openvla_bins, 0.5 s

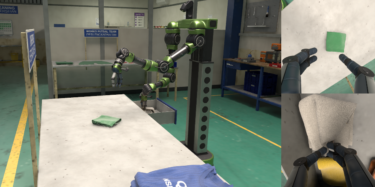R 23 137 2590, -7 92 37, 35 37 -86, 0, tips 0 -11 144, 12 5 147, -12 1 145. L -172 -59 1889, -8 99 9, -36 6 -93, 56, tips 0 37 145, 12 -36 147, -12 -36 147. Base. Camera 1441, 1 -97 -23

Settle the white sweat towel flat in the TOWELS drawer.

130 134 124 121 132 127 1 128 128 128 128 128 128 128 128 128 128 128 128 128 128 128 115 128 128 128 128 128 128 128 128 128 128 128 128
